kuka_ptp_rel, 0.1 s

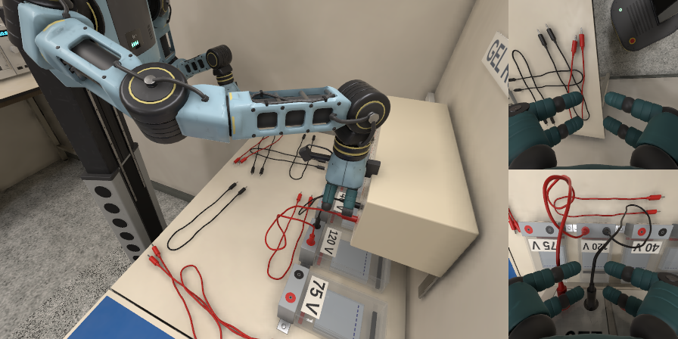R joints 65 32 -57 50 60 -88 -58, 614 -328 187, 4 -2 -100, 35 94 0, 25, tips 19 -21 109, 19 20 109, -19 20 109, -19 -19 109. L joints -14 25 -20 135 16 -98 3, 334 165 131, 22 -10 -97, -84 48 -24, 24, tips 19 20 109, 19 -20 109, -19 -20 109, -19 21 109. Torso joints 884. Base. Camera 466 -704 580, -6 78 -63, 100 6 -2

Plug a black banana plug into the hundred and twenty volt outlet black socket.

R: PTP_REL {A1 0.04, A2 -0.07, A3 -0.01, A4 -0.13, A5 -0.02, A6 0.02, A7 -0.04}
R: GRIP(25.0)
R: SET_middle({middle_x 0.0, middle_y -1.1, middle_z 0.2})
